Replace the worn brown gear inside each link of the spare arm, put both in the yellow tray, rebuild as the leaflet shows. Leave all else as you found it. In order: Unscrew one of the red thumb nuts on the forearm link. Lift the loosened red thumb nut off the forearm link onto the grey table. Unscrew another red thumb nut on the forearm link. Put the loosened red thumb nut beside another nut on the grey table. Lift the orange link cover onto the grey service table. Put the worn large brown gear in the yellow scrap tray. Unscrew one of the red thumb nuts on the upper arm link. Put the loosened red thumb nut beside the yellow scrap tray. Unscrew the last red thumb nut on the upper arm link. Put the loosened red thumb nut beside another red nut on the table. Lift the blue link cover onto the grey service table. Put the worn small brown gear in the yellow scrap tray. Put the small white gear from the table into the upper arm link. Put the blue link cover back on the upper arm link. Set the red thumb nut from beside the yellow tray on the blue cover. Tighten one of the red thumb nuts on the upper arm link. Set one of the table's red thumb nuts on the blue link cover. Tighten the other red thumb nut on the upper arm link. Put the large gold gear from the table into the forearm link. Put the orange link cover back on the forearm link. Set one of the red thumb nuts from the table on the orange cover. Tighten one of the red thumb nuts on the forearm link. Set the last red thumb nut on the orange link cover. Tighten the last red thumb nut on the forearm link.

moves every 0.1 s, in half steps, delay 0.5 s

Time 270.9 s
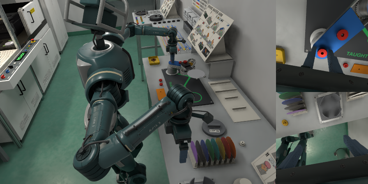C537 R521646363500600500508500400110e457619333 L546685584500600500502500400031e472624599

hold
L501500501500492500500
L501500501500454500500
L501500501500412500500
L501500501500392500500
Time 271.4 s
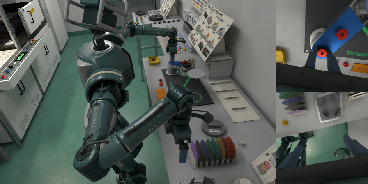C537 R521646363500600500508500400110e457619333 L546685584500600500501500400025e472625599

L501500501499388501500
L501500501499388501500
L501500501500388500500e503494500
L501500501500386500500
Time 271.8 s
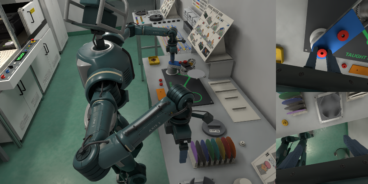C537 R521646363500600500508500400110e457619333 L546685584500600500515500401024e472625599

L501500501500388500500
L501500501499388501500
L501500501499388501500
L501500501500388503500
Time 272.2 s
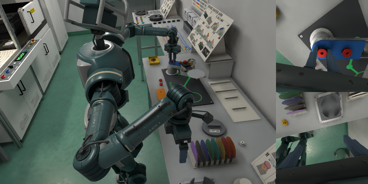C537 R521646363500600500508500400110e457619333 L546685584500600500581500441024e472625599

L501500501501386501500
L501500501501386501500
L501500501500386500500
L501500501500388500500e503494500
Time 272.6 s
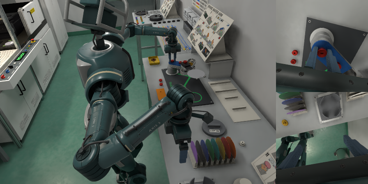C537 R521646363500600500508500400110e457619333 L546685584500600500598500519024e472625599

L501500501499388501500
L501500501499388501500
L501500501500386500500
L501500501500388500500
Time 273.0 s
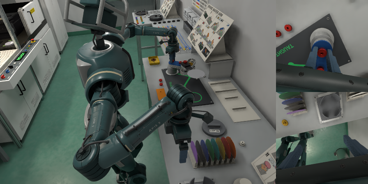C537 R521646363500600500508500400110e457619333 L546685584500600500553500585024e472625599

L501500501500388500500
L501500501500390500500
L501500501500388500500
L501500501499388501500
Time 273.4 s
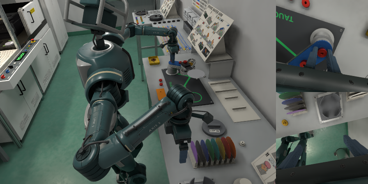C537 R521646363500600500508500400110e457619333 L546685584500600500475500597024e472625599

L501500501499388501500e503494500
L501500501500388500500
L501500501500386500500
L501500501500390500500
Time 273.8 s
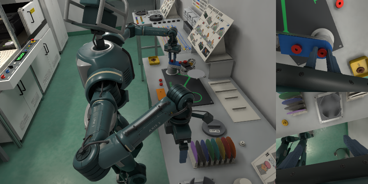C537 R521646363500600500508500400110e457619333 L546685584500600500412500547024e472626599

L501500501499396501510
L501500501499432501507
L500500500
L499500499500496500500
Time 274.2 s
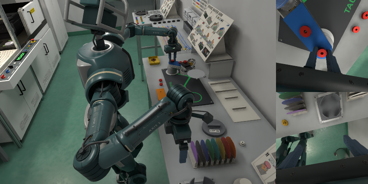C537 R521647363500600500508500400110e457619333 L546685584500600500403500477024e472625599

L499500499500508500500
L500500500500546500500
L500500500500586500500
L500500500501608499500
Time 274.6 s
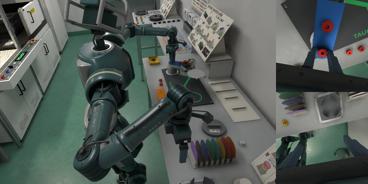C537 R521646363500600500508500400110e457619333 L546685584500600500448500415031e472626599

L500500500501612499500
L500500500500610500500
L500500500500610500500e503492500
L500500500501610499500
